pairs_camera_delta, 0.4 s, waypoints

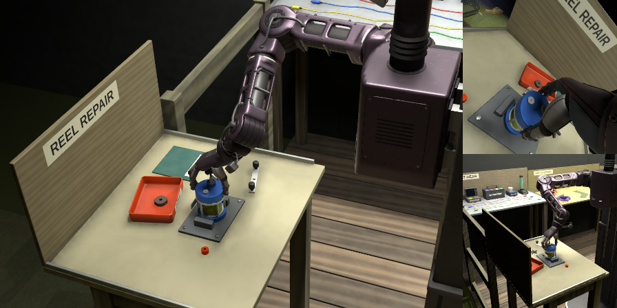R -50 81 1557, 6 80 59, -92 -19 34, 69, tips 12 0 105, 20 82 106, 5 81 105, -9 36 47, -18 35 43. Base. Camera 1075, -6 -80 -59

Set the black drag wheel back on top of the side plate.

position x=-2 y=-38 z=-23 grip=-7 thumb thumb_x=+0 thumb_y=+7 thumb_z=+0 index index_x=+0 index_y=-4 index_z=+0 middle middle_x=+0 middle_y=-3 middle_z=+0 ring ring_x=+0 ring_y=-2 ring_z=+8 little little_x=+0 little_y=-2 little_z=+7 | base forward=+0 left=+0 turn_left=+0.0
